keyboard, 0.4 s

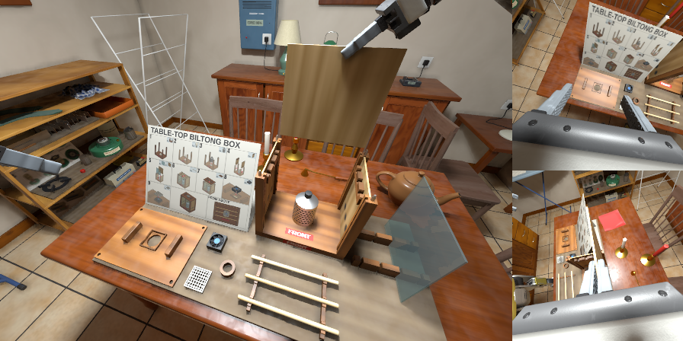R 200 79 490, -66 72 21, 31 0 95, 3. L -383 202 254, 13 82 56, 98 0 -22, 90. Base. Camera 607, 0 65 76, 100 0 0

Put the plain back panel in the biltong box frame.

R> f8 w1 x3
